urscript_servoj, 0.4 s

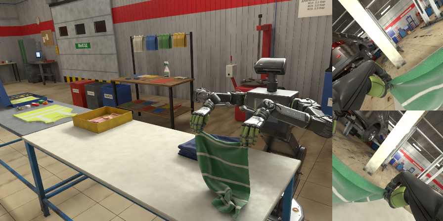R joints 103 30 -89 85 47 -57 60, 679 -88 254, 47 7 -88, 87 14 48, 0, tips 16 42 122, 17 59 126, 4 54 125, -12 50 122, -28 52 109. L joints 90 34 -69 89 36 -72 55, 672 155 250, 47 2 -88, -88 -2 -47, 1, tips 15 -37 124, 21 -53 126, 6 -54 126, -13 -46 122, -28 -49 110. Torso joints 306. Base. Camera 1607 640 729, -66 -69 -29, -71 71 -6
servoj([1.8006, 0.5176, -1.5501, 1.4795, 0.8270, -0.9921, 1.0488]) # right
rq_move(255) # right
set_thumb([0.016, 0.042, 0.122]) # right
set_index([0.017, 0.059, 0.126]) # right
set_middle([0.004, 0.054, 0.125]) # right
set_ring([-0.012, 0.050, 0.122]) # right
set_little([-0.028, 0.052, 0.109]) # right
servoj([1.5644, 0.5849, -1.1982, 1.5606, 0.6296, -1.2604, 0.9644]) # left
rq_move(252) # left
set_thumb([0.015, -0.037, 0.124]) # left
set_index([0.021, -0.053, 0.126]) # left
set_middle([0.006, -0.054, 0.126]) # left
set_ring([-0.013, -0.046, 0.122]) # left
set_little([-0.028, -0.049, 0.110]) # left
set_torso([0.306])
set_base([0.000, 0.000, 0.0000])

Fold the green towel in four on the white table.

servoj([1.8600, 0.5082, -1.5093, 1.4730, 0.8063, -1.0467, 1.0569]) # right
set_thumb([0.020, 0.071, 0.106]) # right
set_index([0.019, 0.037, 0.117]) # right
set_middle([0.005, 0.046, 0.120]) # right
servoj([1.6329, 0.5652, -1.1692, 1.5250, 0.6399, -1.2431, 0.9198]) # left
rq_move(255) # left
set_thumb([0.020, -0.074, 0.105]) # left
set_index([0.019, -0.032, 0.116]) # left
set_middle([0.005, -0.042, 0.120]) # left
set_ring([-0.013, -0.047, 0.122]) # left
set_little([-0.027, -0.049, 0.109]) # left
set_base([0.000, 0.000, 0.0005])
